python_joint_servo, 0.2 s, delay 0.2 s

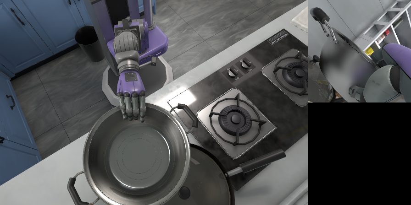R joints 28 129 35 4 -45 -10, 610 -268 1034, 64 -38 -67, 66 -19 73, 6, tips 16 36 122, 21 66 122, 4 48 120, -12 54 118, -26 71 108. Torso joints 264. Camera 814 -334 1574, -36 21 -91, 56 83 -3
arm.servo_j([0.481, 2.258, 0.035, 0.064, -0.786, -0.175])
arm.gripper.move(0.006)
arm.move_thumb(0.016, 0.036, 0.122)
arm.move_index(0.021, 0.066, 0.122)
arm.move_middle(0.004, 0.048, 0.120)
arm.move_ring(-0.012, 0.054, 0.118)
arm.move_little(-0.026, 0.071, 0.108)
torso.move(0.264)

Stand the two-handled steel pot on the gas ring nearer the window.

arm.servo_j([0.218, 2.244, 0.032, -0.309, -0.763, 0.112])
arm.gripper.move(0.000)
arm.move_thumb(0.016, 0.073, 0.100)
arm.move_index(0.020, 0.057, 0.120)
arm.move_middle(0.005, 0.046, 0.119)
arm.move_little(-0.025, 0.068, 0.108)
